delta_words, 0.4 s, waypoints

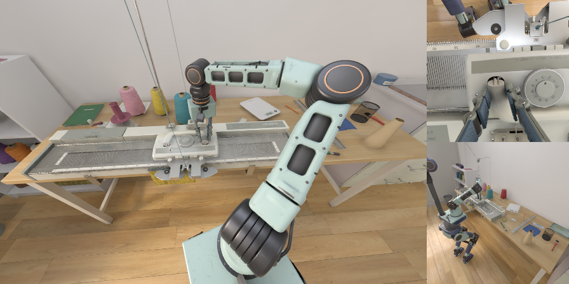R -42 450 464, 1 100 0, -96 1 -28, 30. Base. Camera 525, 0 72 69, 100 0 0

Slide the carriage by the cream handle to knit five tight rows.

R left 123 up 1 near 6 ccw 1 close 15 B500500500
